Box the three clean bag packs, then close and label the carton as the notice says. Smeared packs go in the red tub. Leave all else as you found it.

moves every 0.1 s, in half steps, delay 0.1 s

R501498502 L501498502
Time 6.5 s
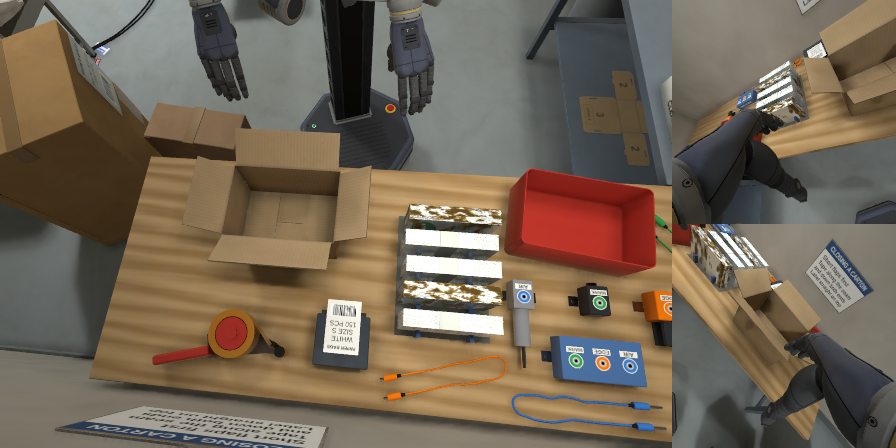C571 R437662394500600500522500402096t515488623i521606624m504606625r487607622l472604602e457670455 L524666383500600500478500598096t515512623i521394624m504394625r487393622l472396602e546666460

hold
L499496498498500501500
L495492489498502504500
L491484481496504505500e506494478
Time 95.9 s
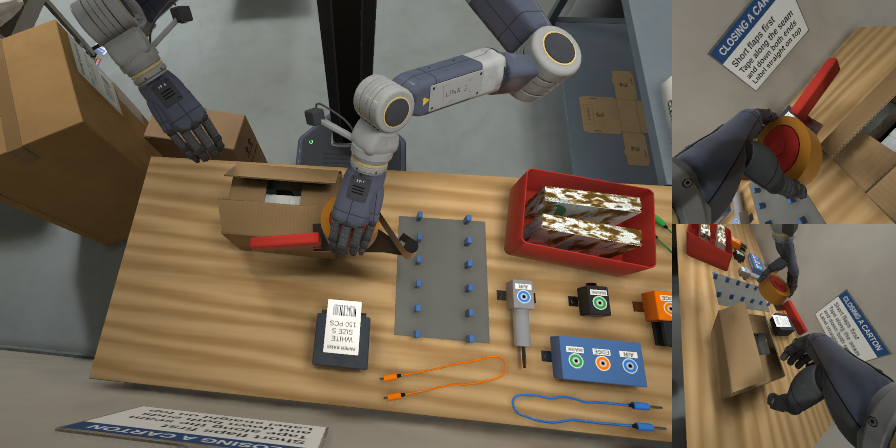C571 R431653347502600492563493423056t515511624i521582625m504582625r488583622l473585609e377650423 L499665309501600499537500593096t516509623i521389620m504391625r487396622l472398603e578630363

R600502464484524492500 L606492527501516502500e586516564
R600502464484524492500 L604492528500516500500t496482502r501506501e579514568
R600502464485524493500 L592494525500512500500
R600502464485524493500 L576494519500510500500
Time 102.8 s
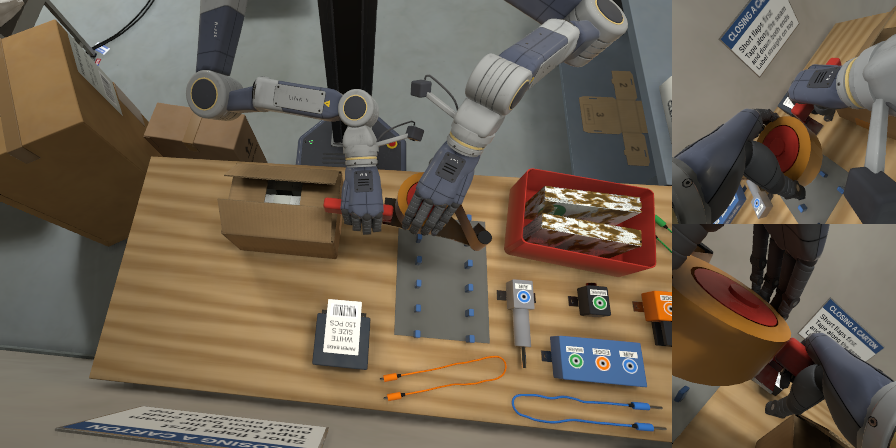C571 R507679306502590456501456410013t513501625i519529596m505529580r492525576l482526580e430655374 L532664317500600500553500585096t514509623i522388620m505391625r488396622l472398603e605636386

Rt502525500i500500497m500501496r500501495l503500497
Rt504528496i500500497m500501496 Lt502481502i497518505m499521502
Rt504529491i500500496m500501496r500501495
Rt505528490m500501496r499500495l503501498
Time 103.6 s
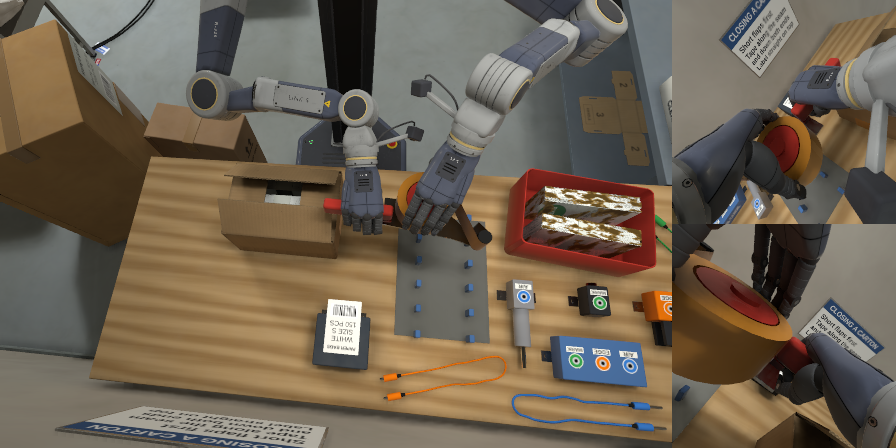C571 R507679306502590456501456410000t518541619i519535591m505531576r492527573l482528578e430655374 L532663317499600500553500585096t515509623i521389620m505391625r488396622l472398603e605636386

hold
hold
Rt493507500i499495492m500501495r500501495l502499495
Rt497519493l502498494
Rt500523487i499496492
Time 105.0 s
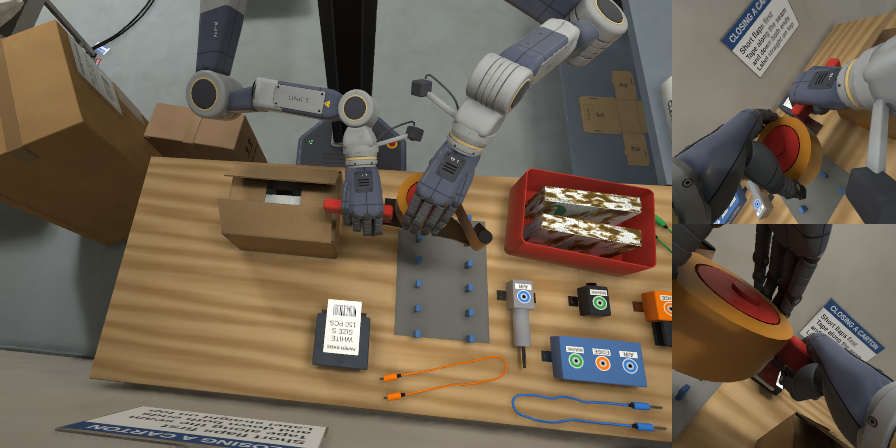C571 R507679307502590456501456410000t518556609i520539580m505534576r492528573l482528575e430655374 L532663317499600499553501585096t515509623i521389620m504391625r488396622l472398603e605636386

L497500500t500499500i500500501m500500501r500500501
L496500498t500501500i500499499m500499499r500499500l500499499
Rt507518488i499498493 Lt501502500i499499498m500498498r500498499l500498499
L494500499i499498497m500497497r500496498l500496498
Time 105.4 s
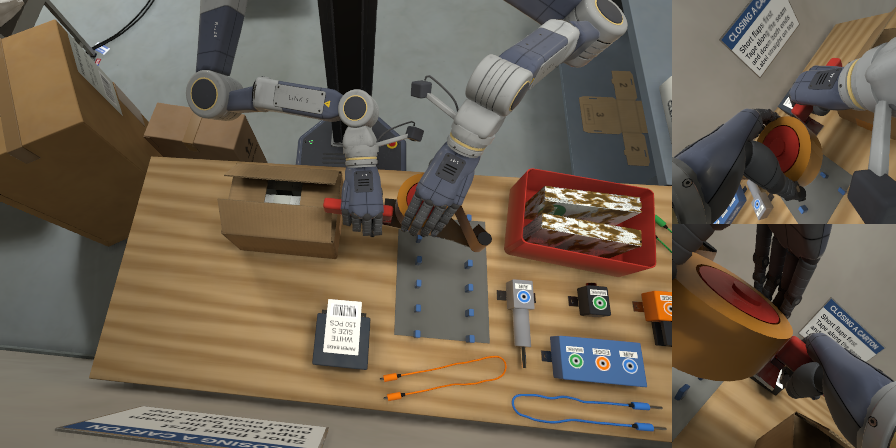C571 R507680307502590456501456410000t517558608i521540580m505533576r492528573l482528575e430655374 L532664316499600500553500585096t513513622i522387620m505390625r488395622l473398604e604636386

Rt507518488 L493496500t502505498i500492494m500493495r500491496l500494496
Rt507518487 L494476502t500512493i500490494m499493495r500491495l500490493
Rt509517488m500500496 L495456504t499511493i500495497m499496497r500492495
L498444504t501505496i499500501m499500499e499460486
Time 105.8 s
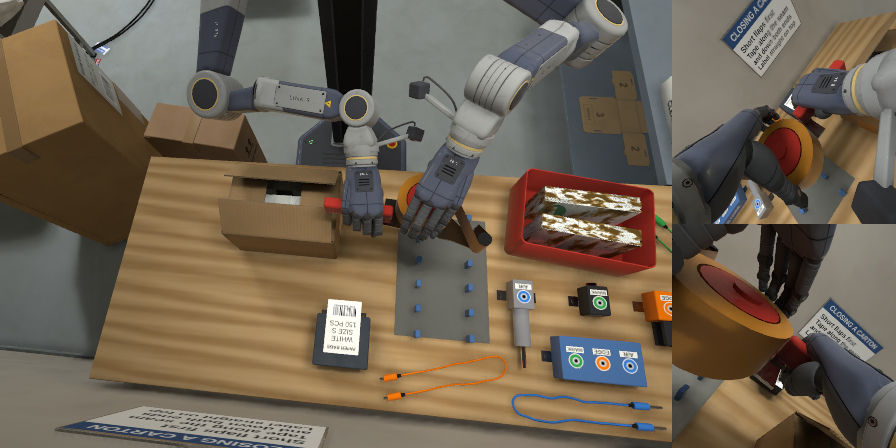C571 R507680307501590456501456410000t519560608i521541579m506533576r492528573l482528575e430655374 L531660316499600500552500586096t514523618i522378613m504382619r487386617l473391599e604633384

R495494504499500498500 L498440504t502499500i500504503m500501500l499497497
R481486504493496500500 L498452504t503497502i500506504
R462476505485492503500 L497470502t501498501i500504503
R441464508477490506500e435500520 L497486502t500498501
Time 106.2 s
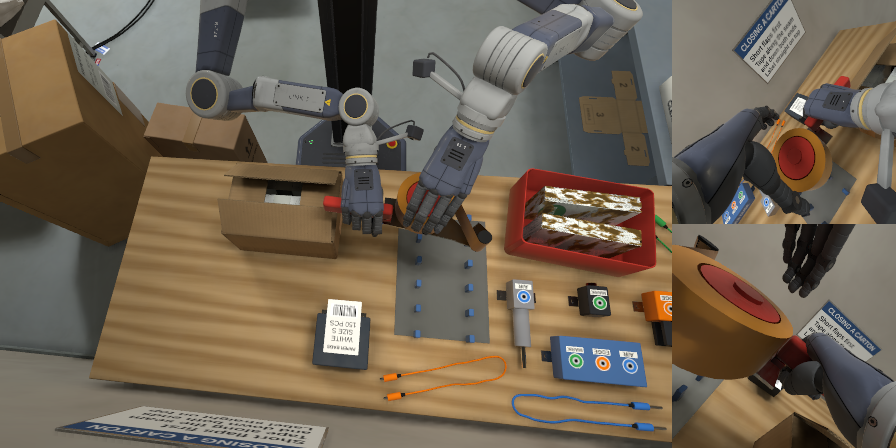C571 R506679307501588453503453412000t522560609i521541579m505533576r492528573l482528575e428655375 L532650316500600500552500586096t516525616i521382616m504383619r487383615l473388597e604627382

R429456512473488510500e420496526
R424454511471486511500e413494536
R421456510472484513500e408490544
R415456509474484512500e406484554
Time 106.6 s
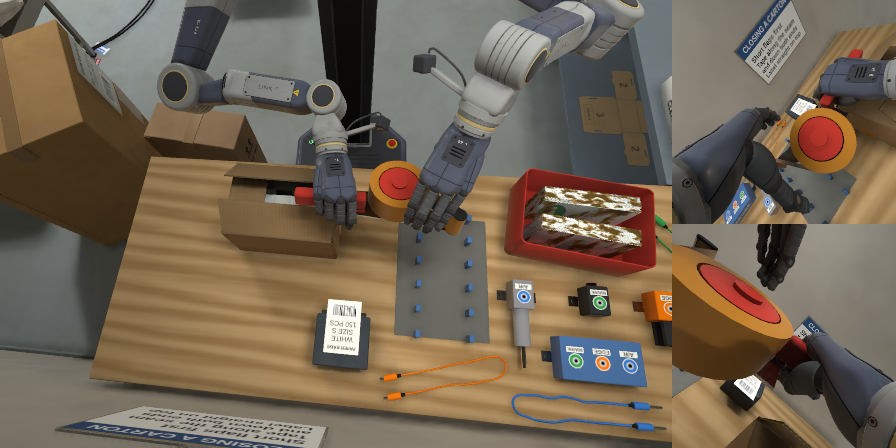C571 R492670308499577436515437424000t522560609i521541579m505533576r492528573l482528575e412655381 L531649316500600500552500586096t516523617i521383618m504383619r487383615l473389597e603626382

R413458509474484512500e405478564
R410458509474482512500e408472574
R407458508475482510500e412470583
R403458509477482512500e425476594
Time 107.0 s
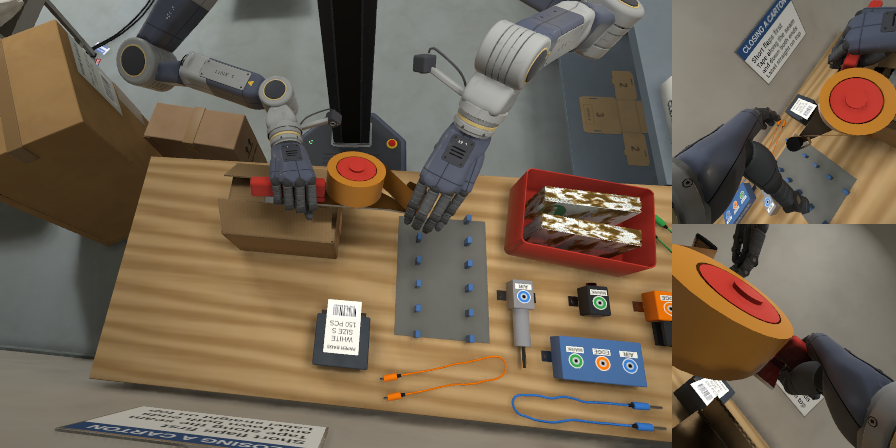C571 R473660308500561421532425442000t522560609i521541579m505533576r492528573l482528575e391650395 L531649316500600500552500586096t515523617i521383618m504383619r487383615l473389597e603626382

R401458507478480514500e439488603 L498498504
R401458507479480512500e464514610 L481504509
R404460508479480512500e502562612 L462512513
R411466507482482513500 L445520516
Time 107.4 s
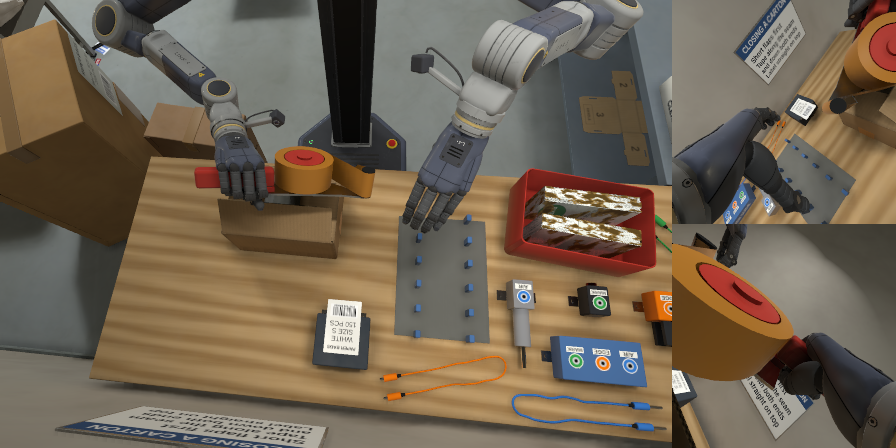C571 R452651309506546412548421462000t522560609i521541578m505533576r492528573l482528575e378649418 L530649316500600500552500586096t515523617i521383618m504383619r487383615l473389597e603626381

R413474506487484512500 L433524517
R413476506487482512500e575586525 L422528519
R405474509483480515500e542540499 L412532525
R401470510480478517500e504502485 L403532526
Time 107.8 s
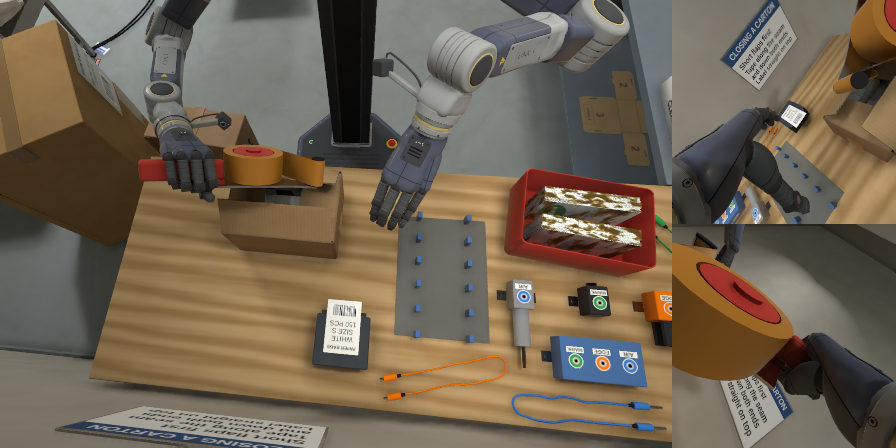C571 R432644310513535407561423480000t522560609i521541578m505533576r492528573l482528575e392671432 L515654320500600500552500586096t515523617i521383618m504383619r487383615l473389597e596628375

R395468512480478517500 L400534526
R396472514480480517500 L401534527e431506459
R402478514481480519500 L401534527e425502461
R407484515481482519500 L409530524e424504466
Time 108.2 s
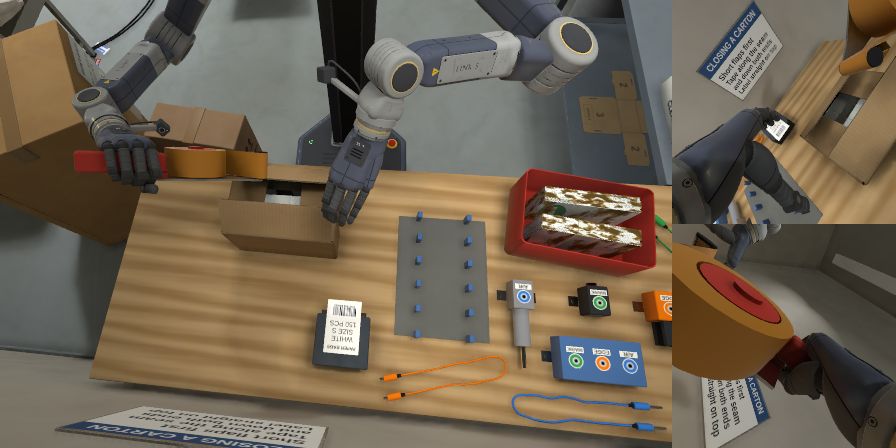C571 R409638312524522405572431502000t523560609i521541578m505533576r492528573l482528575e390669429 L493662325500600500552499586096t515523617i521383618m504383619r487383615l473389597e582629365

R411492517480484520500 L422526522e432506475
R421506520479486522500 L443520517
R433520524478488521500 L467512512
R451534528477492519500 L486506508
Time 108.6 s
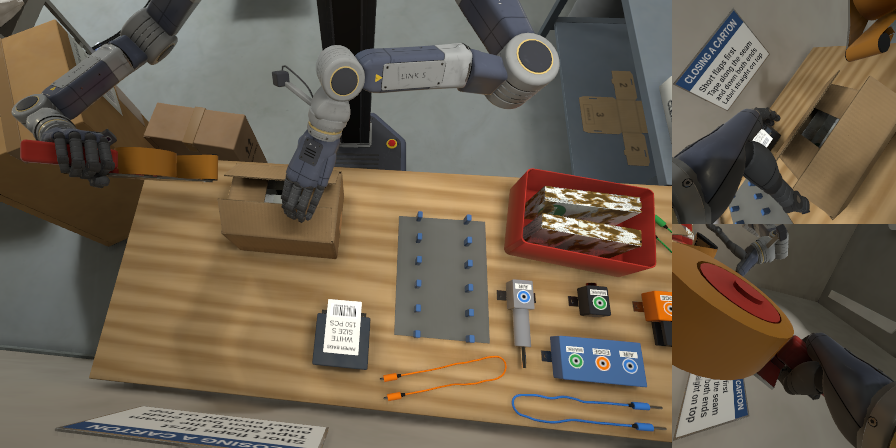C571 R387638316534508406581447525000t523560609i521541578m505533575r492528573l482528575e383659420 L474669329500600500552500586096t516523617i521383618m504383619r487383615l473389597e566630359

R472552533473498517500
R496568535472502516500
R517580534474506512500
R530578528479506505500 L502498503
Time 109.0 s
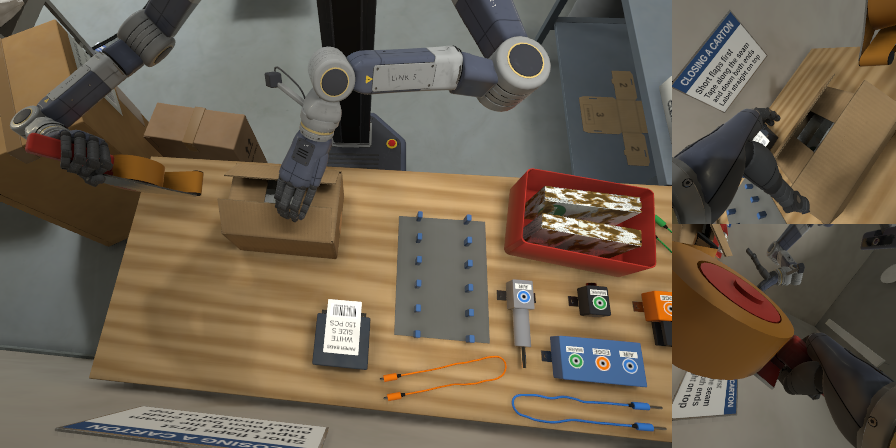C571 R382648322535494406586463535000t523560609i521541578m506533575r492528573l482528575e385661420 L473669329500600500552500586096t516523617i521383618m504383619r487383615l473389597e565630359

R533568515490504503500
R528552504497502502500
R518530501
R511512502
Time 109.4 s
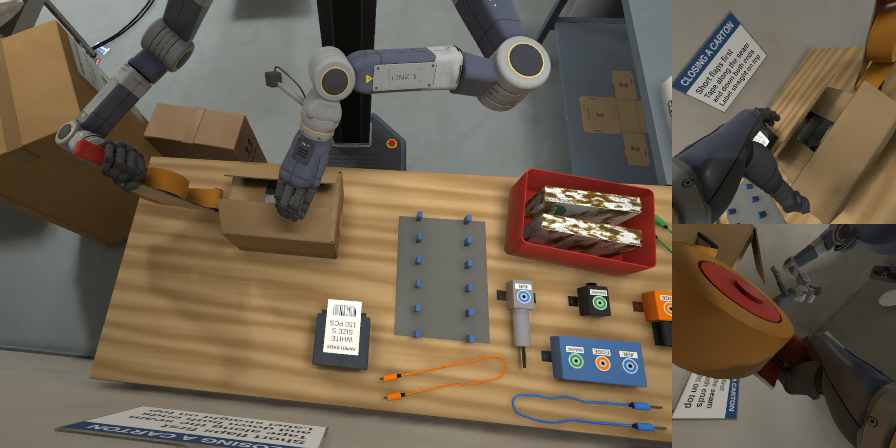C571 R388664325532484407588469535000t523560609i521541578m506533575r492528573l482528575e392670423 L473669330500600500552500586096t516523617i521383618m504383619r487383615l473389597e565630359

R507502503
hold
hold
R504496502503500500500
hold
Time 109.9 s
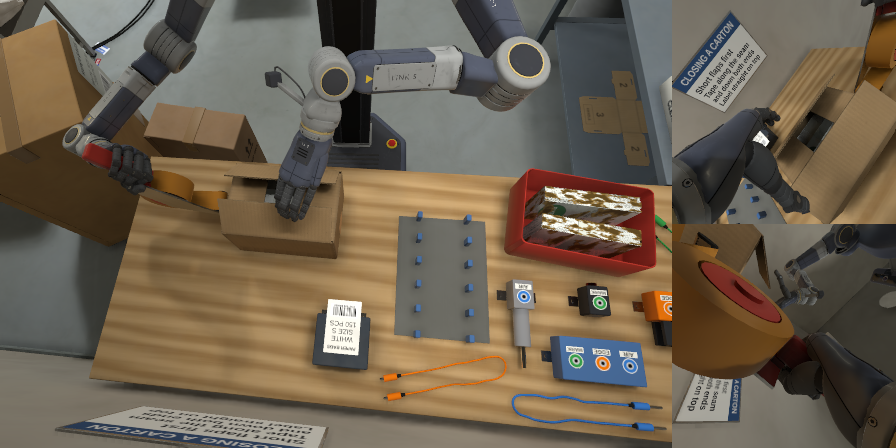C571 R388666325532484407588469535000t523560609i521541578m506533575r492528573l482528575e392670423 L473669330500600500552500586096t516523617i521383618m504383619r487383615l473389597e565630359

L504498502
L507498503
hold
L504500502
